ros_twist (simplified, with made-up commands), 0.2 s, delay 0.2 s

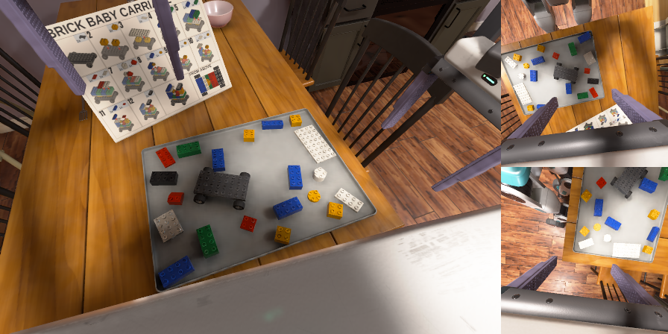R 304 -357 968, 4 9 -100, 99 9 5, 128. L 460 82 1087, 0 0 -100, 0 100 0, 128. Base. Head -14 57. Camera 138 -17 1290, 53 -13 -84, -24 -97 0

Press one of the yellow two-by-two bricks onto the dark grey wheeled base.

right_twist: {linear: {x: 0.004, y: 0.082, z: -0.116}, angular: {x: 0.02, y: 0.15, z: -0.60}}
right_gripper: {position: 0.128}
left_twist: {linear: {x: 0.000, y: 0.000, z: 0.000}, angular: {x: 0.00, y: 0.00, z: 0.00}}
left_gripper: {position: 0.128}
cmd_vel: {linear: {x: 0.000, y: 0.000}, angular: {z: 0.00}}
head: {pan: 0.00, tilt: 0.00}
